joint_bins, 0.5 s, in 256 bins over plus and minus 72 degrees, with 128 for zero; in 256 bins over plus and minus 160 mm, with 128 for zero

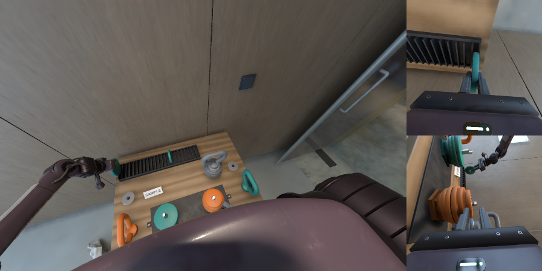R joints -23 45 -68 78 58 51 132, 215 -159 110, 75 66 0, -1 0 100, 23. L joints 33 50 -49 73 -43 -27 82, 582 361 110, 42 -2 -91, 0 100 -2, 14. Torso joints 924. Base. Camera 131 -19 821, 57 -19 -80, -31 -95 0

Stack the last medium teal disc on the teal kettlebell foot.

129 165 115 175 116 97 97 69 102 154 147 166 130 150 158 0 128 128 128 128
